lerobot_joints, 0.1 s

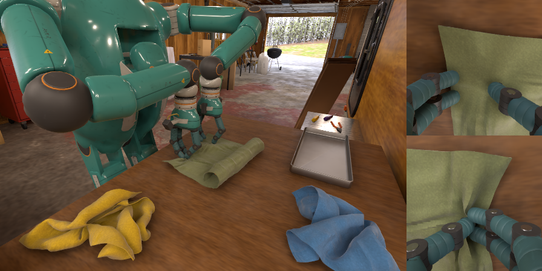R joints 62 34 -68 117 63 -95 -90, 313 -46 816, 0 0 -100, -100 -1 0, 0, tips 0 -8 144, 12 1 145, -12 1 146. L joints 93 44 -103 122 -105 63 101, 315 85 819, 1 0 -100, 100 1 1, 30, tips 0 23 145, 12 -24 146, -12 -23 146. Torso joints 483. Base. Camera 655 -511 1138, -47 78 -41, 85 53 3
{"right_j1.pos": 62.3, "right_j2.pos": 34.1, "right_j3.pos": -68.5, "right_j4.pos": 117.4, "right_j5.pos": 62.6, "right_j6.pos": -95.1, "right_j7.pos": -89.9, "right_grip.pos": 0, "right_thumb_x.pos": 0.0, "right_thumb_y.pos": -8.2, "right_thumb_z.pos": 144.3, "right_index_x.pos": 11.5, "right_index_y.pos": 1.4, "right_index_z.pos": 145.4, "right_middle_x.pos": -11.5, "right_middle_y.pos": 1.3, "right_middle_z.pos": 145.6, "left_j1.pos": 92.7, "left_j2.pos": 43.8, "left_j3.pos": -103.1, "left_j4.pos": 121.9, "left_j5.pos": -105.3, "left_j6.pos": 62.5, "left_j7.pos": 101.0, "left_grip.pos": 23, "left_thumb_x.pos": 0.0, "left_thumb_y.pos": 23.3, "left_thumb_z.pos": 145.4, "left_index_x.pos": 11.5, "left_index_y.pos": -23.8, "left_index_z.pos": 146.3, "left_middle_x.pos": -11.5, "left_middle_y.pos": -22.9, "left_middle_z.pos": 146.3, "t1.pos": 483.2, "forward.pos": 0.0, "left.pos": 0.0, "turn_left.pos": 0.0}

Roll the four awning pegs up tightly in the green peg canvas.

{"right_j1.pos": 62.1, "right_j2.pos": 34.1, "right_j3.pos": -68.7, "right_j4.pos": 117.1, "right_j5.pos": 62.5, "right_j6.pos": -95.0, "right_j7.pos": -90.0, "right_grip.pos": 0, "right_thumb_x.pos": 0.0, "right_thumb_y.pos": 17.6, "right_thumb_z.pos": 128.5, "right_index_x.pos": 11.5, "right_index_y.pos": -18.2, "right_index_z.pos": 134.0, "right_middle_x.pos": -11.5, "right_middle_y.pos": -18.4, "right_middle_z.pos": 134.1, "left_j1.pos": 92.8, "left_j2.pos": 43.8, "left_j3.pos": -103.0, "left_j4.pos": 121.7, "left_j5.pos": -105.2, "left_j6.pos": 62.5, "left_j7.pos": 100.8, "left_grip.pos": 18, "left_thumb_x.pos": 0.0, "left_thumb_y.pos": 17.3, "left_thumb_z.pos": 143.4, "left_index_x.pos": 11.5, "left_index_y.pos": -19.8, "left_index_z.pos": 145.3, "left_middle_x.pos": -11.5, "left_middle_y.pos": -19.9, "left_middle_z.pos": 145.3, "t1.pos": 483.1, "forward.pos": 0.0, "left.pos": 0.0, "turn_left.pos": 0.0}
